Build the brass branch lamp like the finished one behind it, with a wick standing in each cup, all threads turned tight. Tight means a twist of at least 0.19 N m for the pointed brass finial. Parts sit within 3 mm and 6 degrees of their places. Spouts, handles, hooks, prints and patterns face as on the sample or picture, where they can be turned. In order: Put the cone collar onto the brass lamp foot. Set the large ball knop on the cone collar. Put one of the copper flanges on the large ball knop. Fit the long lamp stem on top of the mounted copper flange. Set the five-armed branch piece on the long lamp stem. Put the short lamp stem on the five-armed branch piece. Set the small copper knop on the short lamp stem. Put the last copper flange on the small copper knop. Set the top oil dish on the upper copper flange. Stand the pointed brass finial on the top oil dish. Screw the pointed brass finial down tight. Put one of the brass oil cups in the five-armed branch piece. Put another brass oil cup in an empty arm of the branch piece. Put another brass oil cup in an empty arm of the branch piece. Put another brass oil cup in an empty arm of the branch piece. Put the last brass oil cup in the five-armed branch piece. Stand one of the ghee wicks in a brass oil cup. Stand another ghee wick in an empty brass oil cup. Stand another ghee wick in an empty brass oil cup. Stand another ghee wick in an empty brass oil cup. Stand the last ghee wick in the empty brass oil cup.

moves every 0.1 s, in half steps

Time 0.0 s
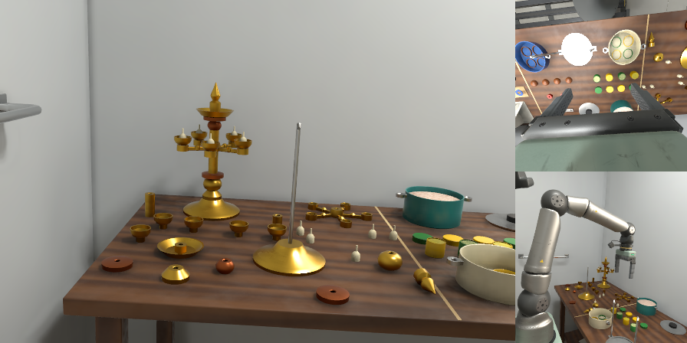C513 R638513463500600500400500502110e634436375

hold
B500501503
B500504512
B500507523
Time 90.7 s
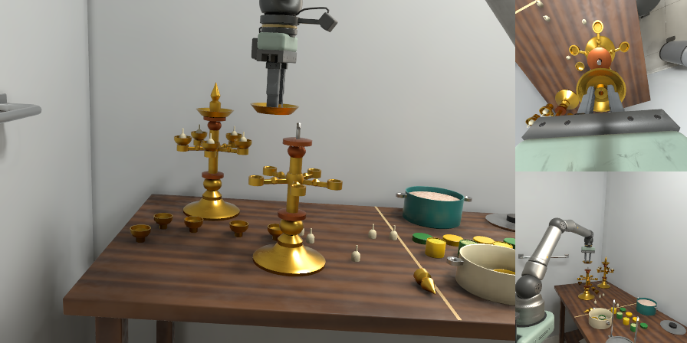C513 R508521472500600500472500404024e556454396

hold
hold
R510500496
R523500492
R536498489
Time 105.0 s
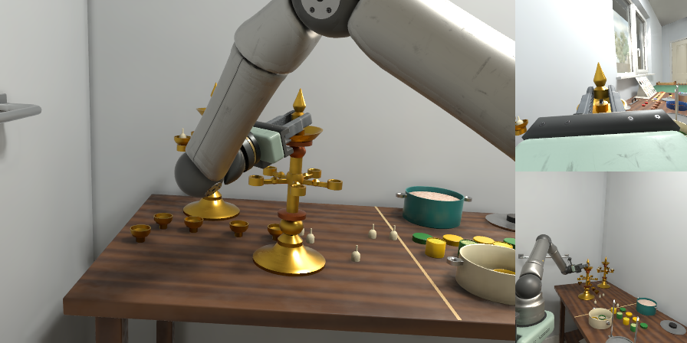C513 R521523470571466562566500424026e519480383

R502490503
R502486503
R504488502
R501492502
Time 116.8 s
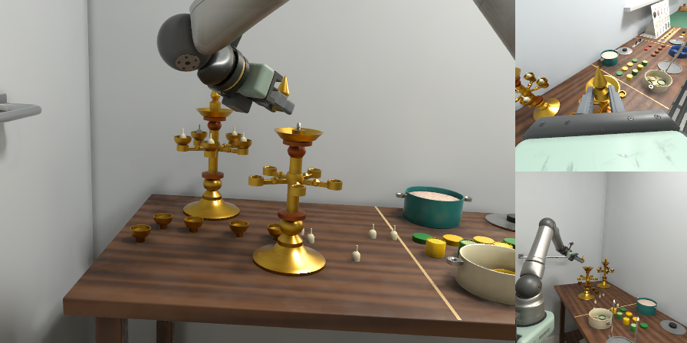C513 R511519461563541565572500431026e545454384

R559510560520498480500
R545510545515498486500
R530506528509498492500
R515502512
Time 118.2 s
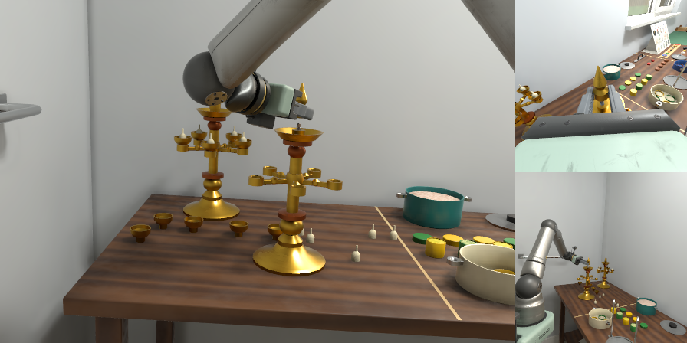C513 R521522470566526571573500432026e544456387

R499508498
R500508500
R500508500
R500508500
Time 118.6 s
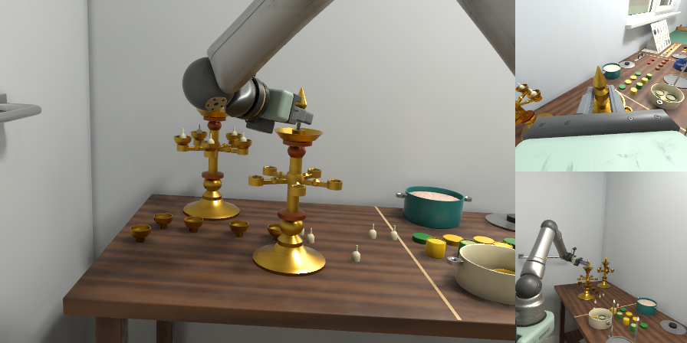C513 R521524470566526571573500432026e543457387

R500508500
R500508500
R500506500
R500506500
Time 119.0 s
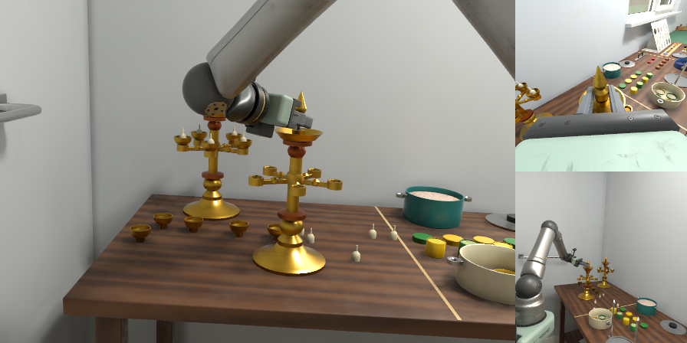C513 R521526470566526571573500432026e542457387

hold
R500502500
hold
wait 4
R500502500500500500520
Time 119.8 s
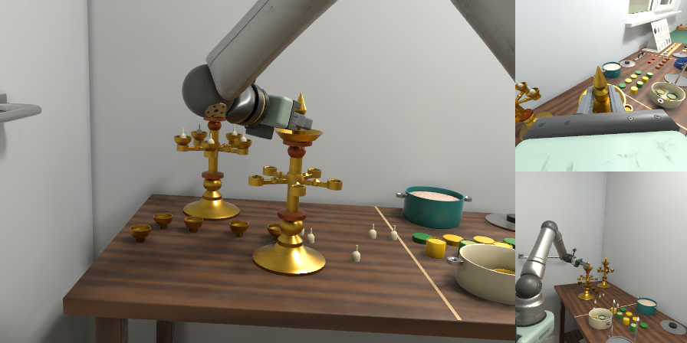C513 R521526470566526571573500432026e542458388

hold
hold
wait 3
R500500500498500501500
R500500500494500506500
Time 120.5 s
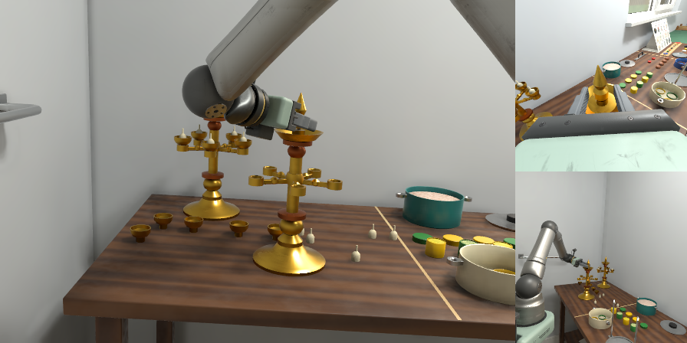C513 R521526470566526570573500432046e542458388

R500500500487500513500
R500500500481500519500
R500502500478500521500
R499502498474500523500
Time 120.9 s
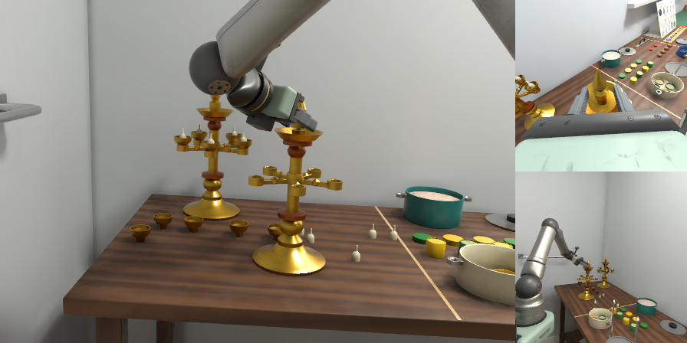C513 R520527470562543566573500432046e548454388

R499502498473500524500
R499502498473500524500
R500502500473500524500
R500502500474500526500
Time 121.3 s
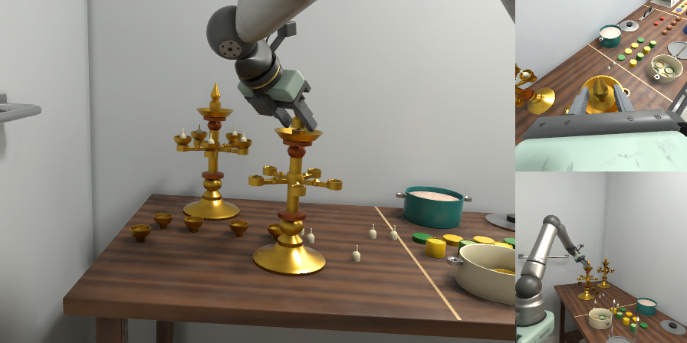C513 R520527470551566554573499432046e556450389

R499502498474500526500
R498500497473500524500
R499500498473500524500
R499502498474500526500
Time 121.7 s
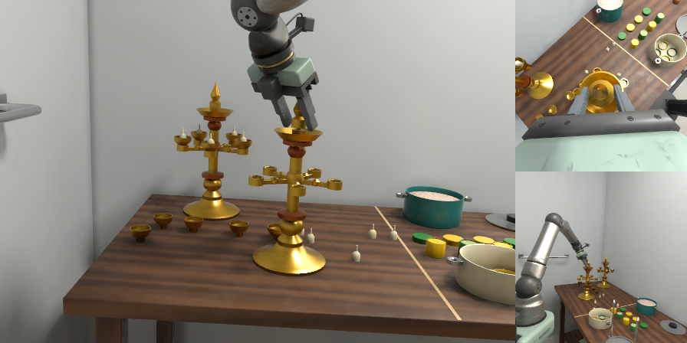C513 R520527469539583541573500432046e563448390

R499502498476500525500
R499502498474500523500
R497500499473500524500
R497500499473500524500
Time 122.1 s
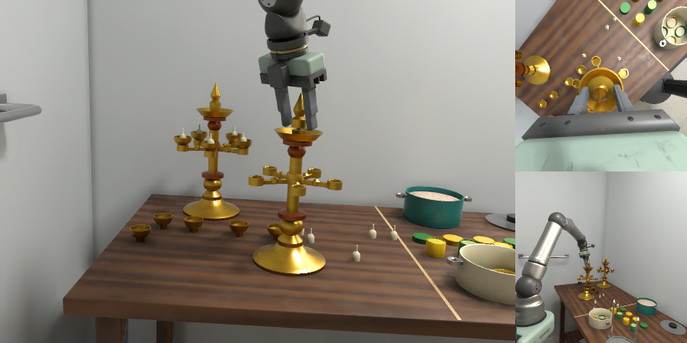C513 R520528469520596521573500432046e568447394

R499500498474500523490
R499500498477500524500
R499500498481500519500
R499500498487500513500
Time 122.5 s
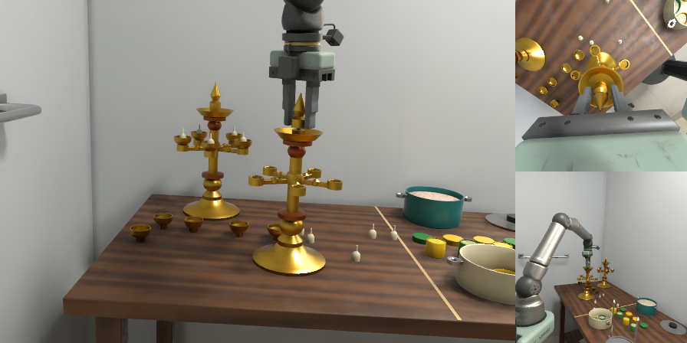C513 R519527469503600504573500432036e573448398

R499502498491500508500
R500500500
hold
hold
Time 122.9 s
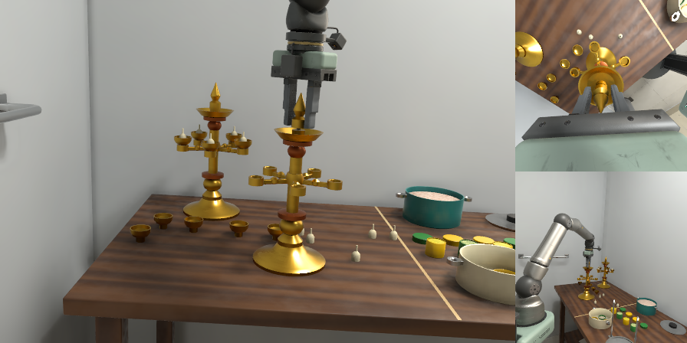C513 R519528469499600500573500432036e574448399

R500500500500500500480
hold
hold
hold
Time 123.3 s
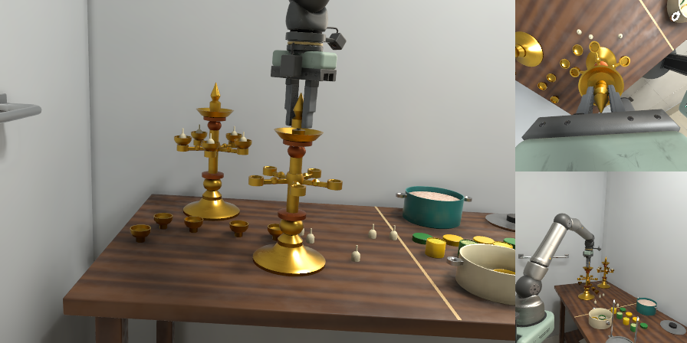C513 R519528469499600500573500432026e574448399

R502500499500526500500
R502500499499568498500
R502500499499596498500
R502500499500606500500
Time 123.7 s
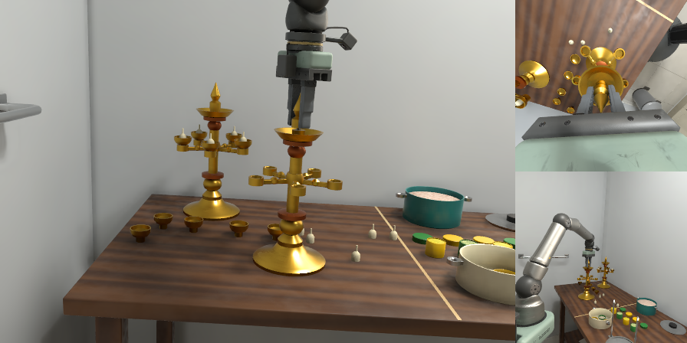C513 R519528469500600500537500407026e572448398

R502500499500608500500
R502500499499606498500
R502500499499606498500
R502500499500606500500
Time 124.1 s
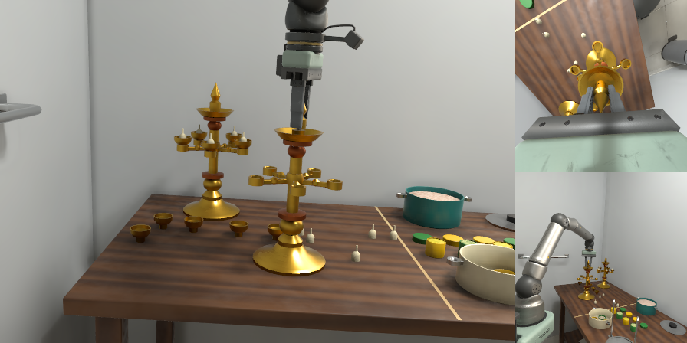C513 R519528469500600500457500410026e569448396

R502500499500606500500
R502500499500608500500
R502500499500608500500
R502500499500606500500
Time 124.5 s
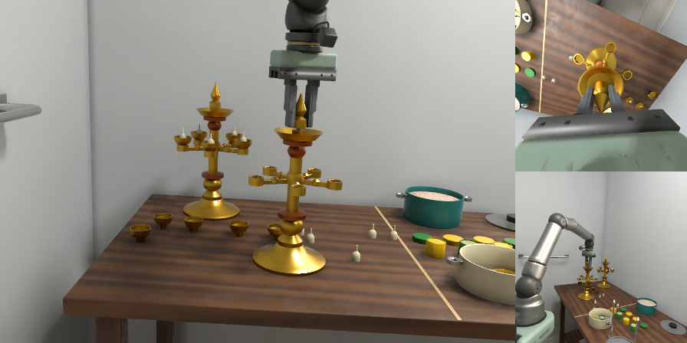C513 R519528469500600500405500470026e565448393

R502500499500606500500
R502500499500606500500
R502500499500606500500
R502500499500608500500
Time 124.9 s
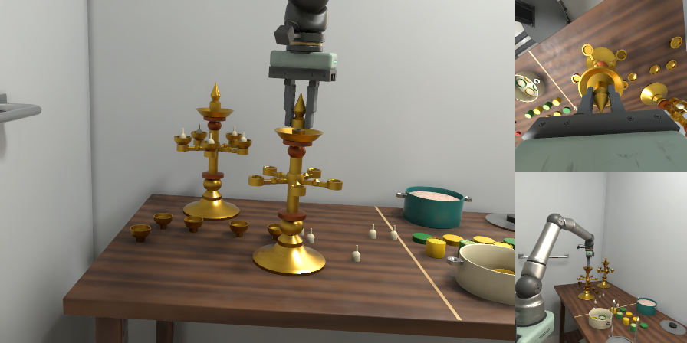C513 R519528469500600500412500548026e562448391

R500500500500608500500
R500500500500606500500
R500500500500606500500
R500500500500606500500
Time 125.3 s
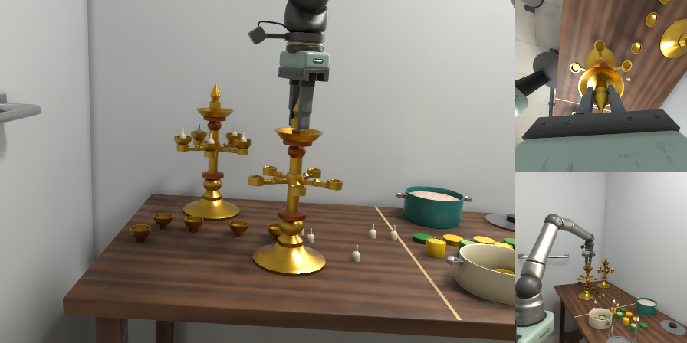C513 R519528469500600500475500597026e558449390

R500500500500606500500
R500500500500608500500
R500500500500608500500
R500500500500606500500
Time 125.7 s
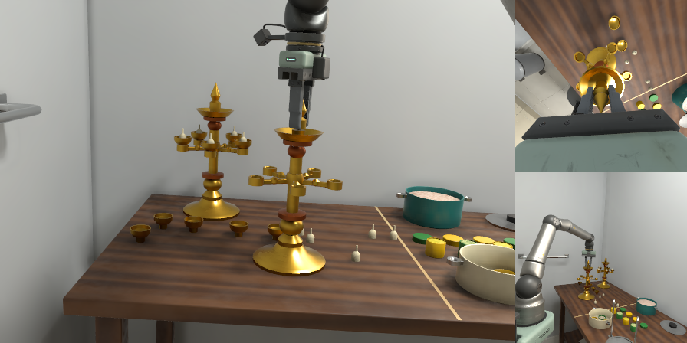C513 R519528469500600500554500584026e554450387

R500500500500582500500
R500500500500538500500
hold
hold
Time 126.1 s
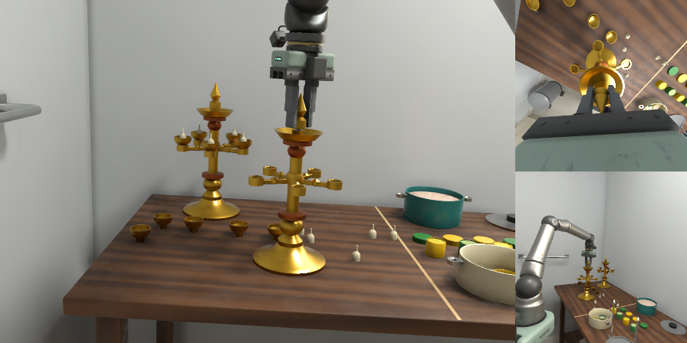C513 R519528469500600500581500559026e552451386

hold
hold
R500500500500500500510
hold
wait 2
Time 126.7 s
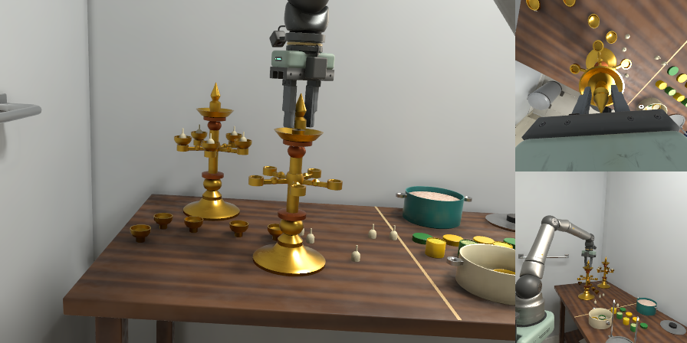C513 R519528469500600500581500559036e552451386

R500500500500476500500
R500500500500432500500
R502500499500404500500
R500500500500396500500
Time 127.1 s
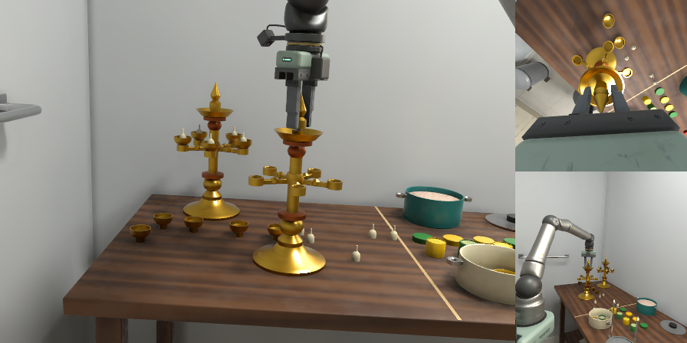C513 R519528469500600500548500587036e554450388

R500500500500394500500
R500500500500394500500
R500500500500394500500
R500500500498394501500
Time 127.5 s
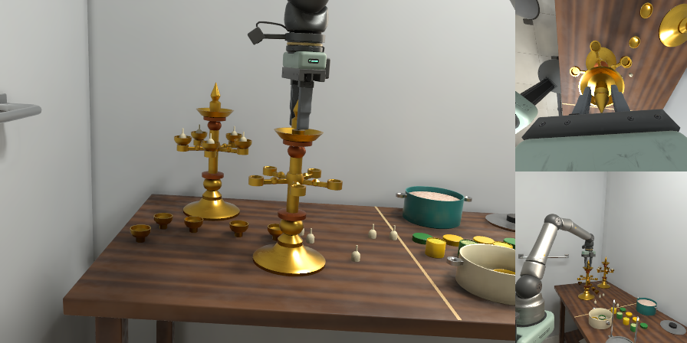C513 R519528469500600500469500595036e559449390

R500500500498396501500
R500500500500396500500
R500500500500394500500
R500500500500394500500
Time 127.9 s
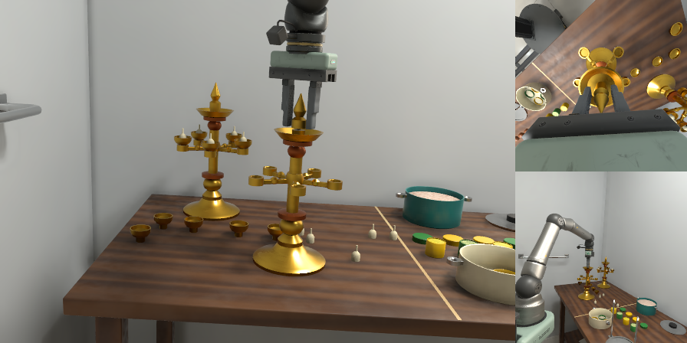C513 R519528469500600500410500544036e562448392

R500500500500394500500
R500500500500394500500
R500500500500394500500
R500500500500396500500
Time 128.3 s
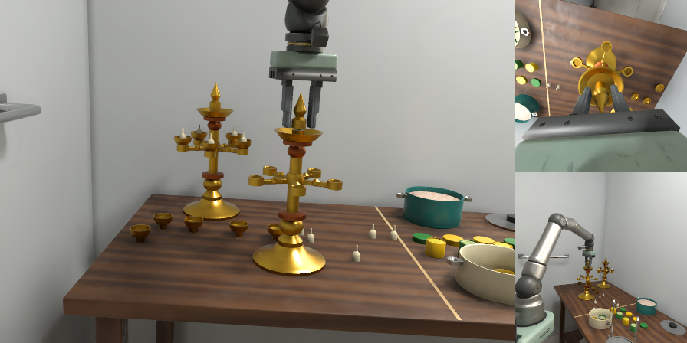C513 R519528469500600500403500474036e566448394

R500500500500396500500
R500500500500394500500
R500500500500394500500
R500500500500396500500
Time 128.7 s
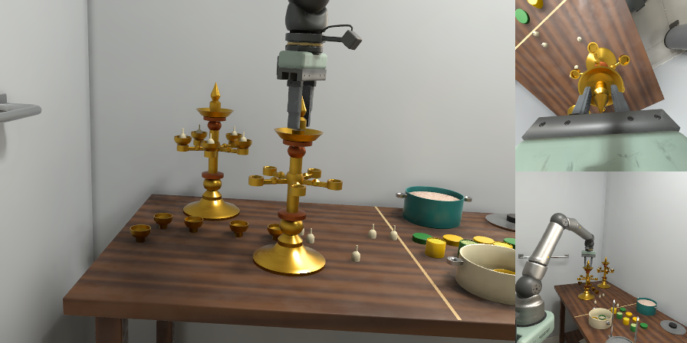C513 R519528469500600500461500408036e569448396

R500500500500394500500
R500500500500394500500
R500500500500394500500
R500500500500394500500
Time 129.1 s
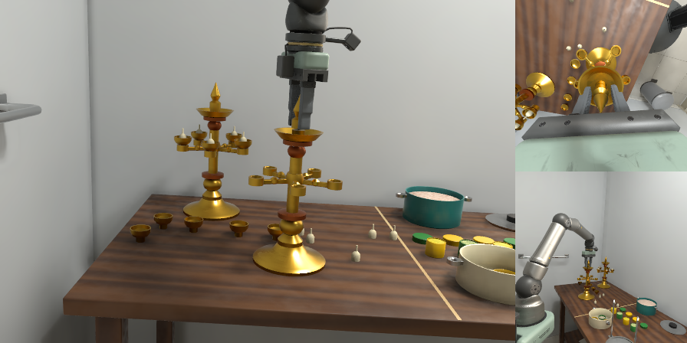C513 R519528469500600500540500408036e572448398

R500500500500394500500
R500500500500396500500
R500500500500410500500
R500500500500436500500
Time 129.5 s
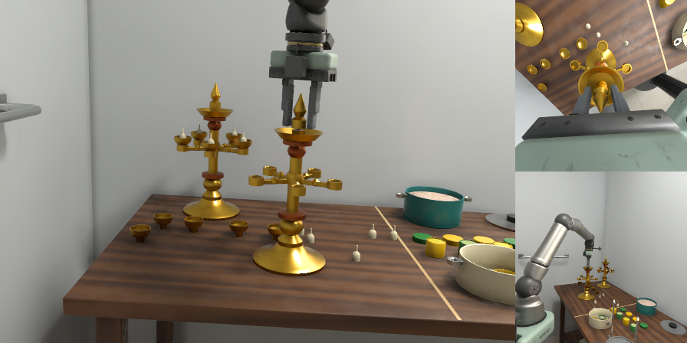C513 R519528469500600500592500461036e575449401

R500500500500462500500
hold
hold
R500502500500500500500
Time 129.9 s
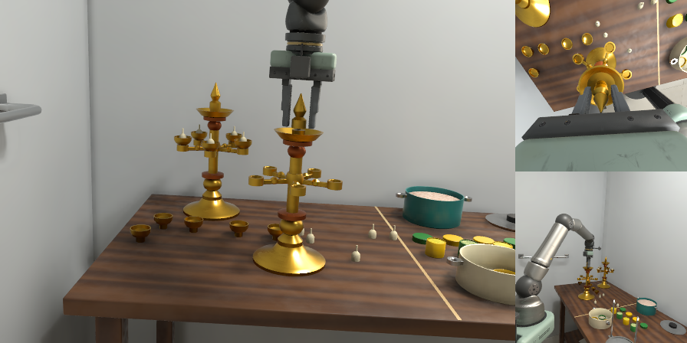C513 R519528469500600500597500477036e576449401

R500500500500500500480
hold
hold
hold
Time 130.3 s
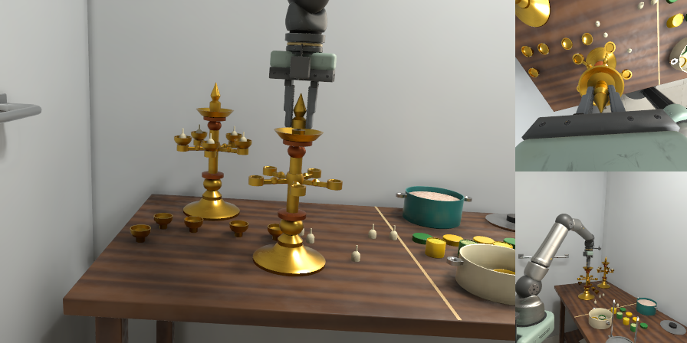C513 R519528468500600500597500478026e576449401

R501500502500524500500
R501500502500564500500
R500500500500592500500
R500500500500602500500
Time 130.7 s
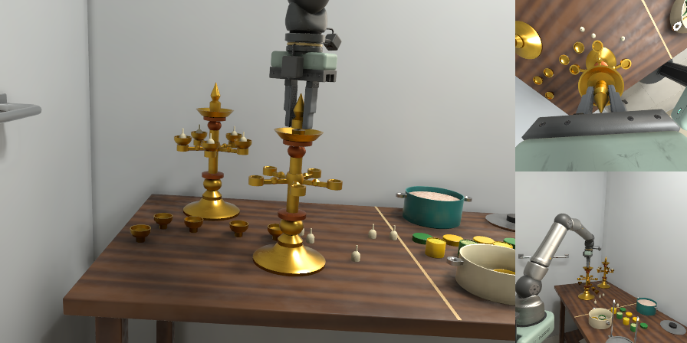C513 R519528469500600500574500432026e574449400

R502500499500602500500
R503500501500600500500
R502500499500600500500
R502500499500602500500
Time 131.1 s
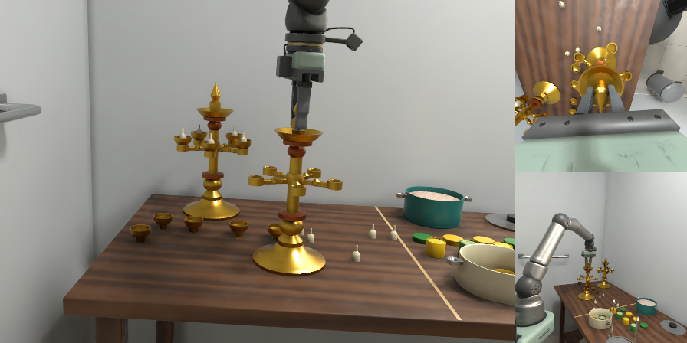C513 R519528469499600500505500400027e571448397

R502500499500602500500
R502500499499600498500
R502500499499600498500
R502500499500602500500
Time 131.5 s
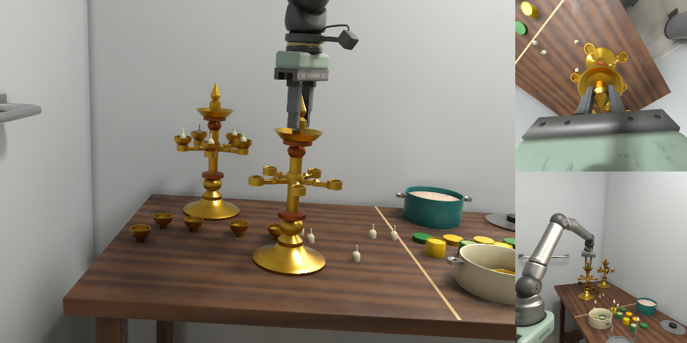C513 R519528469500600500441500419027e568448395

R502500499500602500500
R502500499499600498500
R502500499500600500500
R502500499500602500500
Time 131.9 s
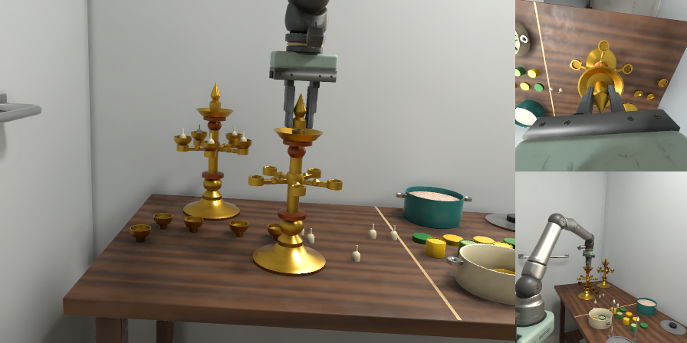C513 R519528469500600500400500493027e565448393

R502500499500602500500
R501500497500602500500
R501500497500600500500
R501500497500600500500
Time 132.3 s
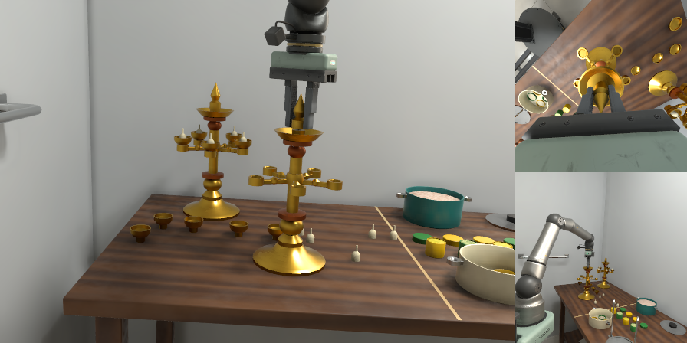C513 R519528469500600500424500565026e562448391

R501500497498602501500
R499500498500600500500
R499500498500600500500
R500500500500600500500
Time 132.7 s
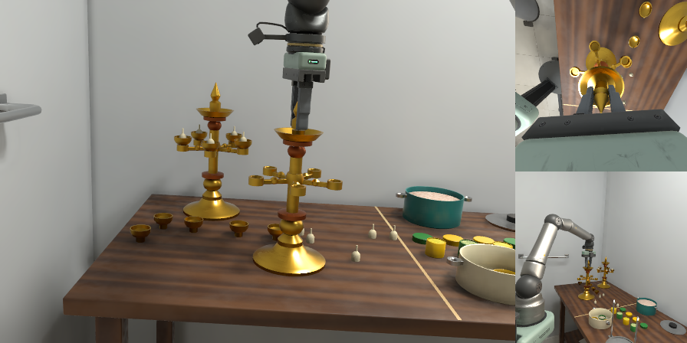C513 R519528469500600500491500600026e558449389

R500500500500602500500
R500500500500602500500
R500500500500600500500
R500500500500600500500
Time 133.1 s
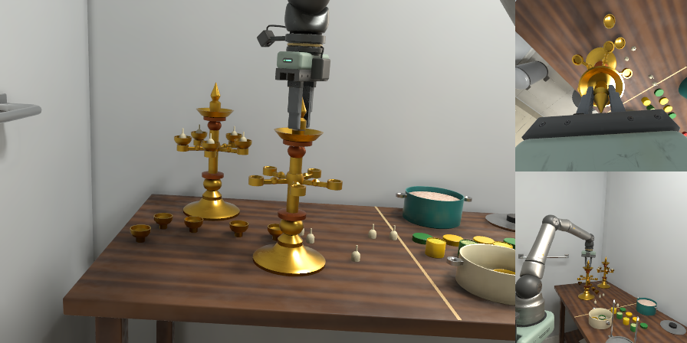C513 R519528469500600500563500578026e554450387

R500500500500578500500
R500500500500538500500
hold
hold
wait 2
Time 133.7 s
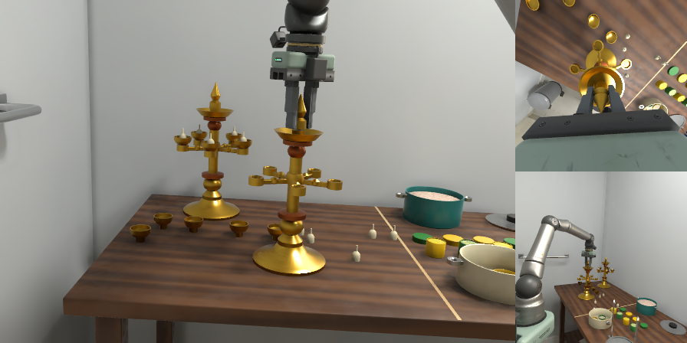C513 R519528469500600500581500559026e552451386

R500500500500500500510
hold
hold
hold
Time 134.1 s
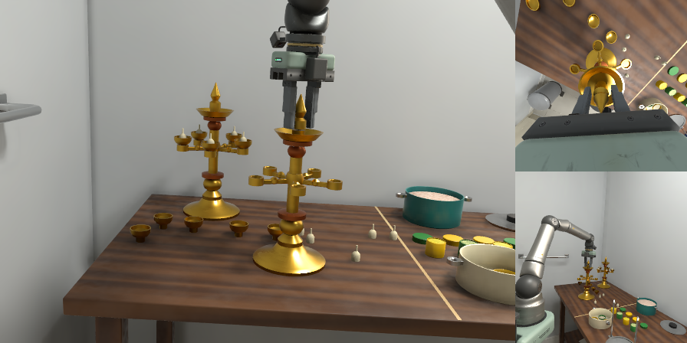C513 R519528469500600500581500558036e552451386

R500500500500476500500
R500500500500432500500
R500500500500404500500
R500500500500396500500
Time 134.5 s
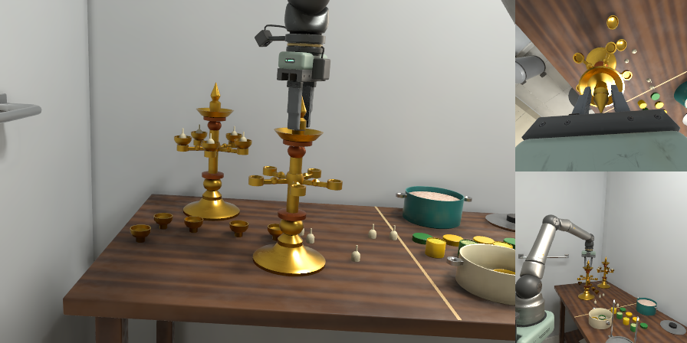C513 R519528469500600500540500592036e554450388

R500500500500394500500
R500500500500394500500
R500500500500394500500
R500498500500394500500
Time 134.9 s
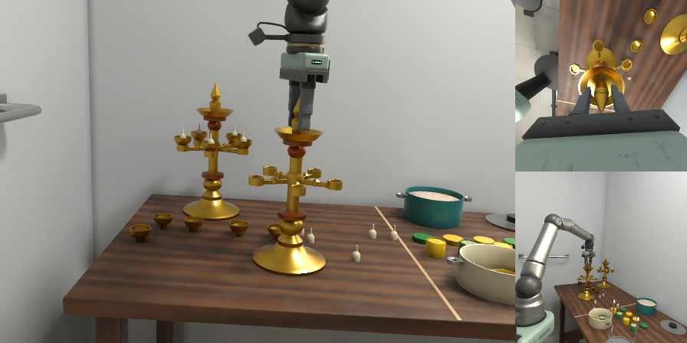C513 R519528469500600500460500592036e559449390

R500500500500394500500
R500500500500394500500
R500500500500394500500
R500500500500394500500
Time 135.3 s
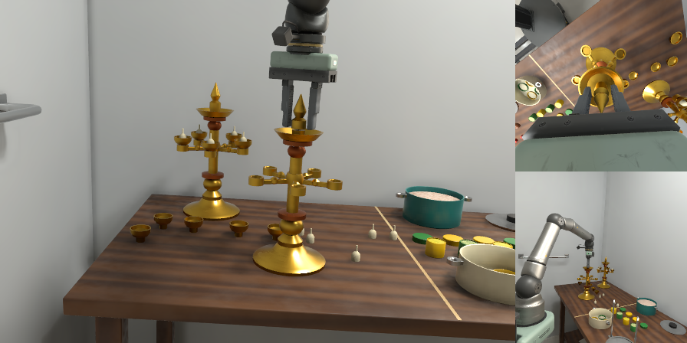C513 R519528469500600500406500534036e563448392

R500500500499396498500
R500500500499396498500
R500500500500394500500
R500500500498394501500
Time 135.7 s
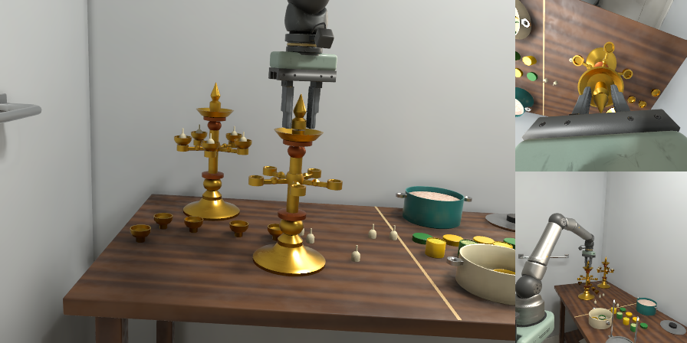C513 R519528469500600500410500456036e566448394

R500500500500394500500
R500500500500394500500
R502498499500394500500
R500500500500394500500
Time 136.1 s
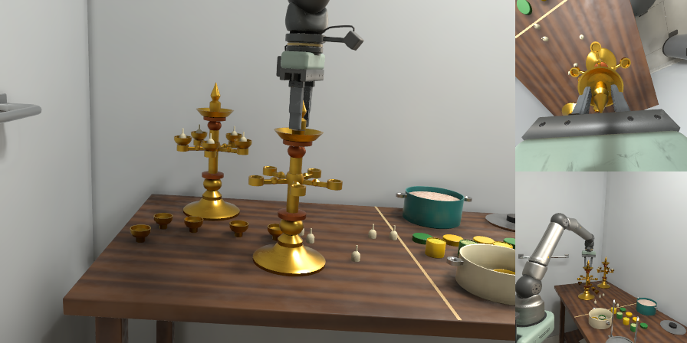C513 R519528468500600500461500408036e569448396

R500500500500394500500
R500500500500396500500
R500500500500396500500
R500502500500394500500
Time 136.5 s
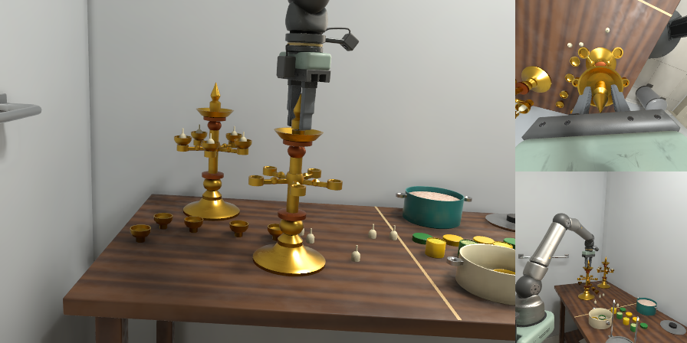C513 R519528468500600500549500413036e572448398

R500502500500394500500
R500500500500394500500
R500500500500410500500
R501500502500436500500
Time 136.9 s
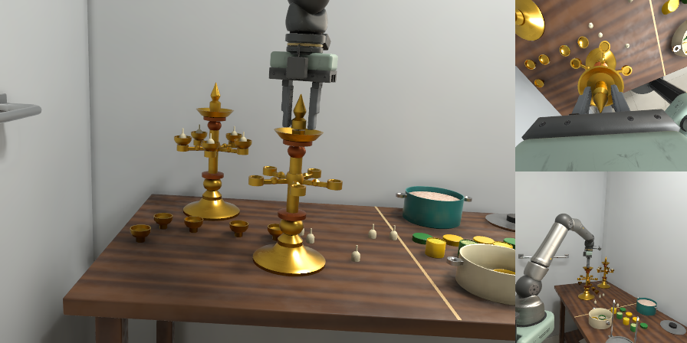C513 R519528469500600500594500467036e575449401

R500500500500464500500
R499500498500484500500
R500500500
hold
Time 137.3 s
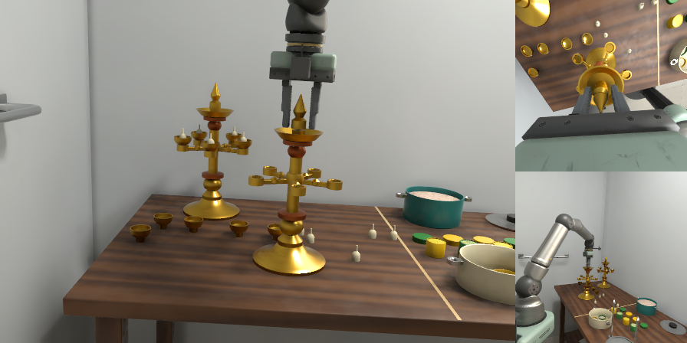C513 R519528468500600500598500478036e576449401

R500500500500502500480
R500500500
hold
hold
R500500500500524500500
